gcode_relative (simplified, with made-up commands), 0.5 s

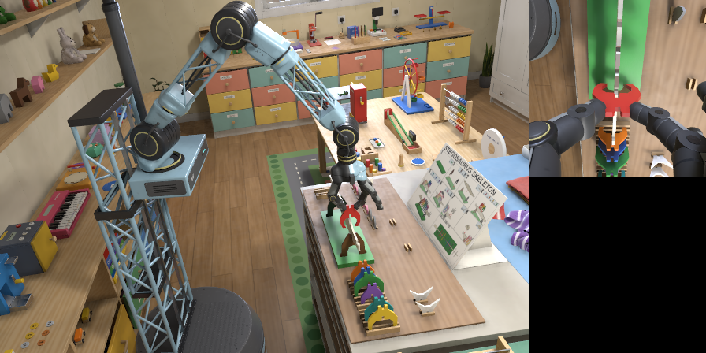R 714 -95 222, 2 3 -100, 99 14 2, 23, tips 0 -25 175, 30 95 176, 0 22 178, -30 95 176. Camera 612 -1371 1071, -12 87 -48, 99 7 -12

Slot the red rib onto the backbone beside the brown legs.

G91 G1 X0.4 Y0.1 Z-2.1 A0.0 B0.0 C0.0 S8.4
